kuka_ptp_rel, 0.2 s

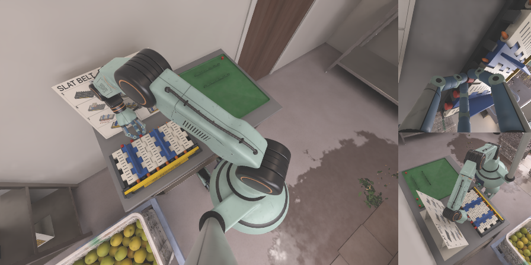R joints -27 55 66 10 80 -157, 407 293 836, -54 -1 -84, -84 0 54, 7, tips 0 -3 143, 14 7 146, -15 7 146. Torso joints 258. Base. Head -34 68. Camera 21 178 1481, 32 -21 -92, -55 -83 0

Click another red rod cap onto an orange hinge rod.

PTP_REL {A1 0.03, A2 -0.61, A3 0.09, A4 -0.03, A5 0.50, A6 0.06}
GRIP(15.4)
SET_thumb({thumb_x 0.0, thumb_y -5.2, thumb_z 0.0})
SET_index({index_x 4.0, index_y 2.5, index_z 0.3})
SET_middle({middle_x -4.1, middle_y 2.1, middle_z 0.2})
